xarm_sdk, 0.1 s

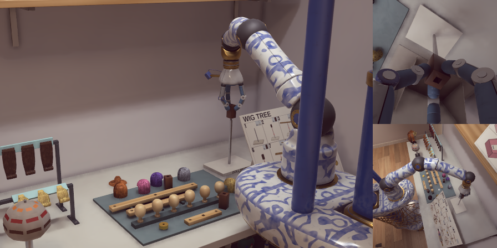R 625 -208 252, -1 -4 -100, 7 -100 4, 21, tips 0 -15 146, 18 9 146, -19 8 146. Base. Camera -736 963 747, 78 -55 -30, -58 -82 1
arm.set_servo_cartesian([625.4, -208.0, 251.8, 178.0, 0.6, 3.9])
arm.set_gripper_position(127)
arm.move_thumb(0.0, -15.0, 145.8)
arm.move_index(18.2, 8.5, 146.5)
arm.move_middle(-18.8, 8.4, 146.5)
base.move(0.0, 0.0, 0.0)

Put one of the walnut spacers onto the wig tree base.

arm.set_servo_cartesian([625.4, -207.9, 241.8, 177.9, 0.5, 3.9])
arm.set_gripper_position(38)
arm.move_thumb(0.0, -9.5, 143.5)
arm.move_index(5.5, 3.7, 140.7)
arm.move_middle(-6.2, 3.5, 141.1)
base.move(-0.2, -0.1, 0.0)
